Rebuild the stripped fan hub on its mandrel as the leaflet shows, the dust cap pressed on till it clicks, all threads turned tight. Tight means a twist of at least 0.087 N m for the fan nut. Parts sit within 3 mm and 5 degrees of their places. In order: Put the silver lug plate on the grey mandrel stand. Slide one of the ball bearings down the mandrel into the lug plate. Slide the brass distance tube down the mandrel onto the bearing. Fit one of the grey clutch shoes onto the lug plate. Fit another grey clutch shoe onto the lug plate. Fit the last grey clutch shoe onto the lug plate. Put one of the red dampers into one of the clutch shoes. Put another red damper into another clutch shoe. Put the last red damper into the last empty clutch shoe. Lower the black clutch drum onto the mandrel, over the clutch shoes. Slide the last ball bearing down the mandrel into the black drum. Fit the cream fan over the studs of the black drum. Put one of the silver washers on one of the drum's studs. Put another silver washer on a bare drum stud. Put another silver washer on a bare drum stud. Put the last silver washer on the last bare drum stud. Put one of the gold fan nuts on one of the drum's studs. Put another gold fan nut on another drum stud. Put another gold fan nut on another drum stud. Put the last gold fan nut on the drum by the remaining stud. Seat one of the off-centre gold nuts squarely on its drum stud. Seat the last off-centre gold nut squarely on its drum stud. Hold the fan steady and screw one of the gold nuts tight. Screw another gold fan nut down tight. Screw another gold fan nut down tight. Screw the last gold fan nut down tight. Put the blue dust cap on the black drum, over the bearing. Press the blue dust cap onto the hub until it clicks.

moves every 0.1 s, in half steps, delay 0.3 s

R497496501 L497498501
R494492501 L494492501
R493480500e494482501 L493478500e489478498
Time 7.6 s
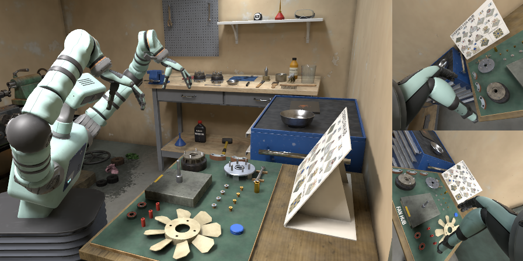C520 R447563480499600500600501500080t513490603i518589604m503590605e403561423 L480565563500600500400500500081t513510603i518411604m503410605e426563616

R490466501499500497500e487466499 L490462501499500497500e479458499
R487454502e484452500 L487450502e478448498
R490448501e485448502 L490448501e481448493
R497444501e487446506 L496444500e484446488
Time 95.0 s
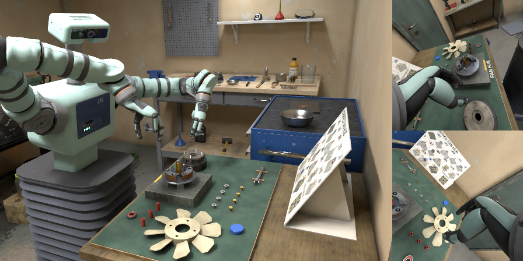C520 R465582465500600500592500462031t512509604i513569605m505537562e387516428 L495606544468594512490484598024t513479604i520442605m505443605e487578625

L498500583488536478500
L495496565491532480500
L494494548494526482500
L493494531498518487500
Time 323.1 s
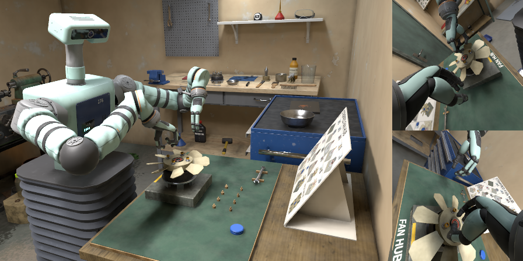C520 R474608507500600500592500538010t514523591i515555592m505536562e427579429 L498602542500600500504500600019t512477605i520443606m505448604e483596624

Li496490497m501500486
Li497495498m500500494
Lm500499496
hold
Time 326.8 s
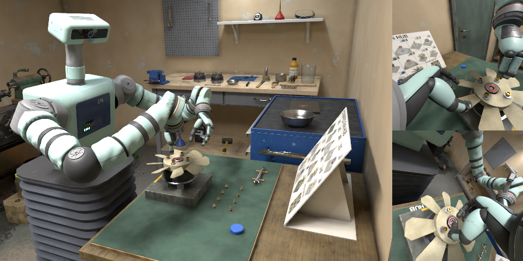C520 R478607497500600500493500600007t514526590i515554592m505536563e428586431 L499607520454576455430500572031t513491605i513431605m505464562e480609617

R501516494500480500500
R498510496500490500500
R497504498
hold
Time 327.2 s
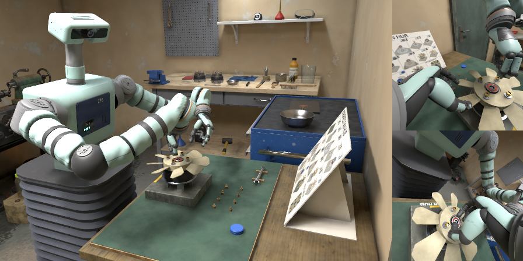C520 R478609495500600500468500595007t514526590i515554592m505536563e431586435 L499608520454576455430500572031t513491605i513431605m505464562e479610617

hold
hold
R497498501500506500500 L495516497
R497500501500514500500 L490534494
R498500499500516500500 L487542490
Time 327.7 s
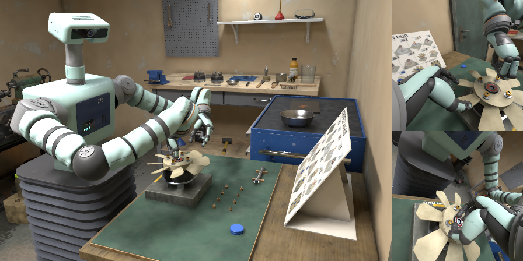C520 R478611495500600500464500593007t514526590i515554592m505536563e431587435 L499608520454576455430500572031t513491605i513431605m505464562e479610618

R498500499500518500500 L487540490
R497500501500518500500 L489530491
R497500501500518500500 L491520495
R498500499500518500500 L495510497
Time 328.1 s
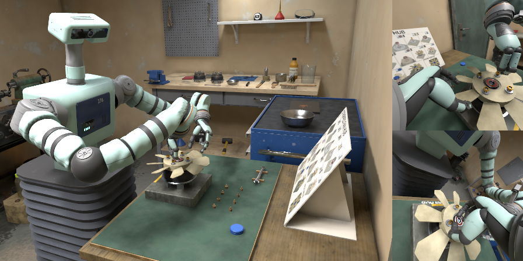C520 R479612495500600500472500596007t514526590i515554592m505536563e430588434 L497615518454576455430500572031t513491605i513431605m505464562e476614617

R497500498500518500500
R496500500500518500500
R497500501500518500500
R498500499501518498500
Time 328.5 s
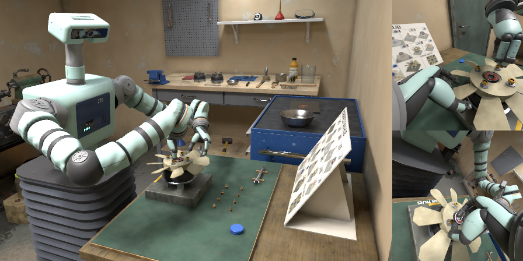C520 R479612495500600500486500599007t514526590i515554592m505536563e428589432 L496620517454576455430500572031t513491605i513431605m505464562e474617616

R497500501501518498500
R497500501500518500500
R498500499500518500500
R498502499500518500500
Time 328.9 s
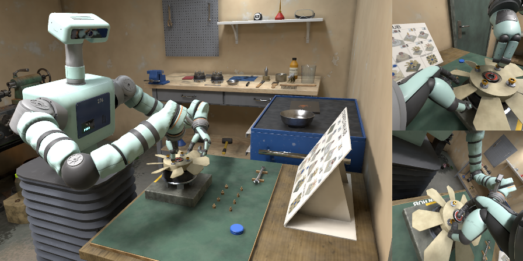C520 R478613494500600500500500600007t514526590i515554592m505536563e425590430 L496620517454576455430500572031t513491605i513431605m505464562e474617616

R497502501500516500500
R497504501500510500500
R497506501500506500500
R497504501
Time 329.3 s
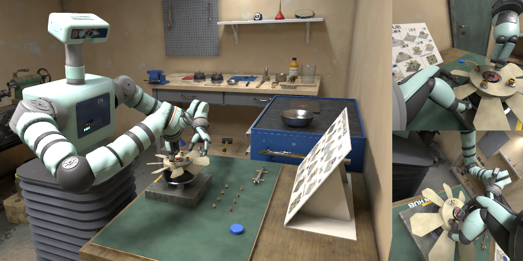C520 R479614494500600500514500599007t514526590i515554592m505536563e423591429 L496620517454576455430500572031t513491605i513431605m505464562e474617616

hold
hold
hold
hold
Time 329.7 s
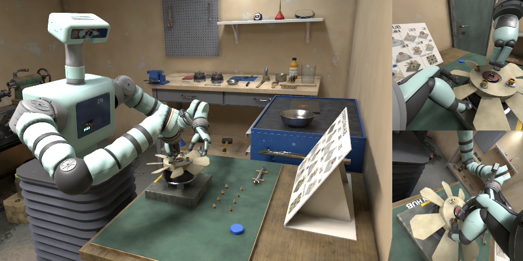C520 R478615494500600500519500598007t514526590i515554592m505536563e422592428 L496620517454576455430500572031t513491605i513431605m505464562e474617616

hold
R499498502
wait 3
Rt500504500i500495500 Lt500495500i500505500
R499496502
R499496502500506500500i501495500 Lt500495500i500505500
R497498501500516500500i501495500 Lt500496500i500505500
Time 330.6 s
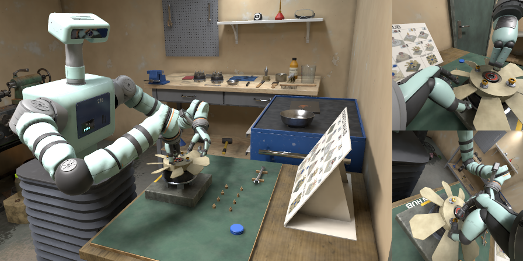C520 R479616495500600500519500598007t514526590i515554592m505536563e422592428 L496620517454576455430500572031t513491605i513431605m505464562e474617616

R498498499500546500500t500502500i500495500e482508487 Lt500500499i500501500
R498498499501576498500t501498500i500499500 Lt500496499i500505499m500500499
R497498498501588498500t501500499i500498498m500500499 Lt500491499i500509499m500500497
R496498500501592498500t501502498i501497497m500500498e488488488 Lt500499500i500501500m500500501
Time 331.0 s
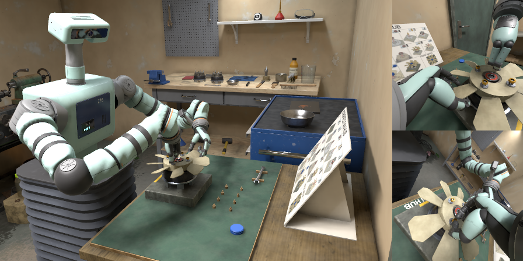C520 R479615495500600500525501597000t514529590i516548592m506536563e422592428 L496620517454576455430500572024t513486605i513436605m505464562e474617616

R496496500501592498500m500500497 Li500501500m500500501
R496496500500592500500t501505499i501494498m500500497 Lt500497500i500505499m500500501
R496498500500592500500t501505498m500500497 Lt501491499i501510498m500500497
R497498501501592498500t501506498i501493497m500500497e548464529 Lt501490499
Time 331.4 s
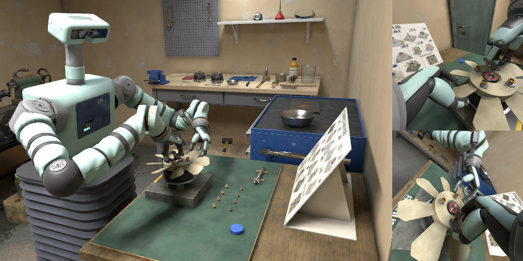C520 R479616495499600500578501563001t515528590i515548592m506536562e418591424 L496620517454576455430500572019t513483604i513439605m505464561e474617616

R496498502500592500500 Li501510498
R496498502498584499500m500500497 Lt500494499i501508499m500500497
R497496501498552499500 Lt500497500i500506499
Lt500499500i500504499m500500497
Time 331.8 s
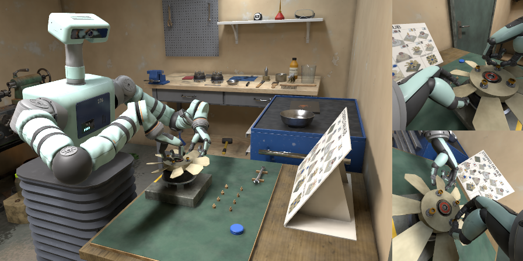C520 R478615494499600501600501497001t514528590i516547592m506536558e425583427 L496620517454576455430500572018t513482604i513440605m505464560e474617616

Rm500500498 Lt500499500i500503499m500499498
Lt501500500m500499500
R497498501498498499500t502505498i501496498 Lt500501500i500502500m500500502
R497496501498484499500t500502499i500499499m500500501 Lt500499500i500503500
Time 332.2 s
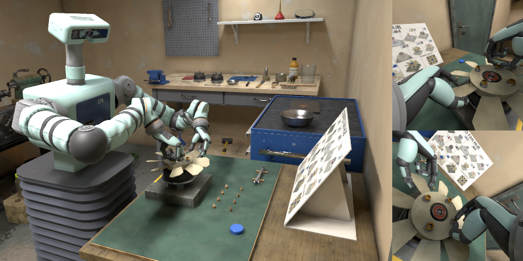C520 R478615494500600501591500458001t514528590i515547592m506536555e432573433 L496620517454576455430500572017t513481604i513440605m505464557e474617616

R499496502500466500500t500499500i500501500 L497498501t500497500i500504500
R500498500502436501500t500498500i500501500
R498498499499406502500t500497500i500502500e440574461
R498498499498394499500t500497500i499504500m500500501
